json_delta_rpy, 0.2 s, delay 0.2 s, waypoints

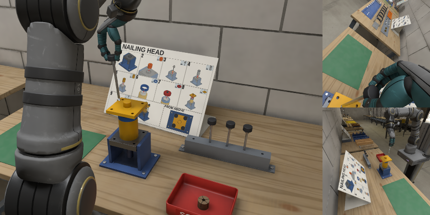R 476 144 354, -3 -11 -99, 28 95 -11, 20, tips 13 22 104, 20 55 106, 5 55 105. Base. Camera -177 -264 605, 82 33 -47, 38 -92 0

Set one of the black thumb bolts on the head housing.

{"arm": {"position": {"x": -14.9, "y": 19.2, "z": -18.8}, "rotation": {"roll": -0.2, "pitch": 0.4, "yaw": 3.7}, "grip": 0.07, "thumb": {"thumb_x": 2.0, "thumb_y": 18.3, "thumb_z": -5.5}, "index": {"index_x": -1.2, "index_y": -10.0, "index_z": -3.0}, "middle": {"middle_x": -0.3, "middle_y": -8.4, "middle_z": -3.1}}, "base": {"forward": -0.5, "left": -0.1, "turn_left": 0.0}}
